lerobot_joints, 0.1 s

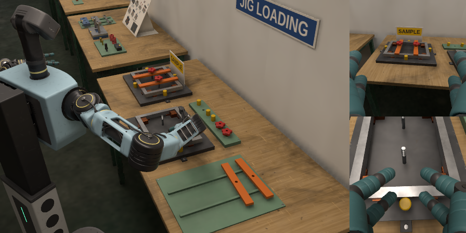R joints 110 103 -128 113 -53 47 -161, 419 -327 99, 40 65 -65, 85 -52 0, 31, tips 19 -23 131, 19 24 131, -19 23 131, -19 -23 131. L joints -28 15 67 134 -73 71 -136, 353 400 267, 90 -42 -12, -42 -91 0, 112, tips 19 66 131, 19 -66 131, -19 -66 131, -19 66 131. Torso joints 722. Base. Camera -534 -1113 966, 64 55 -54, 63 -78 -4
{"right_j1.pos": 110.5, "right_j2.pos": 102.7, "right_j3.pos": -128.1, "right_j4.pos": 112.7, "right_j5.pos": -53.4, "right_j6.pos": 46.9, "right_j7.pos": -160.6, "right_grip.pos": 27, "right_thumb_x.pos": 18.6, "right_thumb_y.pos": -23.1, "right_thumb_z.pos": 131.3, "right_index_x.pos": 18.6, "right_index_y.pos": 23.7, "right_index_z.pos": 131.2, "right_middle_x.pos": -18.6, "right_middle_y.pos": 23.4, "right_middle_z.pos": 131.1, "right_ring_x.pos": -18.6, "right_ring_y.pos": -23.3, "right_ring_z.pos": 131.2, "left_j1.pos": -28.4, "left_j2.pos": 15.5, "left_j3.pos": 67.0, "left_j4.pos": 134.4, "left_j5.pos": -73.1, "left_j6.pos": 71.2, "left_j7.pos": -135.6, "left_grip.pos": 100, "left_thumb_x.pos": 18.6, "left_thumb_y.pos": 66.1, "left_thumb_z.pos": 131.0, "left_index_x.pos": 18.6, "left_index_y.pos": -66.1, "left_index_z.pos": 131.0, "left_middle_x.pos": -18.6, "left_middle_y.pos": -66.1, "left_middle_z.pos": 131.0, "left_ring_x.pos": -18.6, "left_ring_y.pos": 66.2, "left_ring_z.pos": 131.0, "t1.pos": 722.5, "forward.pos": 0.0, "left.pos": 0.0, "turn_left.pos": 0.0}

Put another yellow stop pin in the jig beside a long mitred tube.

{"right_j1.pos": 108.4, "right_j2.pos": 96.8, "right_j3.pos": -124.4, "right_j4.pos": 114.4, "right_j5.pos": -62.2, "right_j6.pos": 36.7, "right_j7.pos": -140.2, "right_grip.pos": 27, "right_thumb_x.pos": 18.6, "right_thumb_y.pos": -23.2, "right_thumb_z.pos": 131.3, "right_index_x.pos": 18.6, "right_index_y.pos": 23.7, "right_index_z.pos": 131.2, "right_middle_x.pos": -18.6, "right_middle_y.pos": 23.5, "right_middle_z.pos": 131.0, "right_ring_x.pos": -18.6, "right_ring_y.pos": -23.2, "right_ring_z.pos": 131.3, "left_j1.pos": -28.4, "left_j2.pos": 15.5, "left_j3.pos": 67.0, "left_j4.pos": 134.4, "left_j5.pos": -73.2, "left_j6.pos": 71.2, "left_j7.pos": -135.6, "left_grip.pos": 100, "left_thumb_x.pos": 18.6, "left_thumb_y.pos": 66.1, "left_thumb_z.pos": 131.0, "left_index_x.pos": 18.6, "left_index_y.pos": -66.2, "left_index_z.pos": 131.0, "left_middle_x.pos": -18.6, "left_middle_y.pos": -66.2, "left_middle_z.pos": 131.0, "left_ring_x.pos": -18.6, "left_ring_y.pos": 66.2, "left_ring_z.pos": 131.0, "t1.pos": 722.5, "forward.pos": 0.0, "left.pos": 0.0, "turn_left.pos": 0.0}
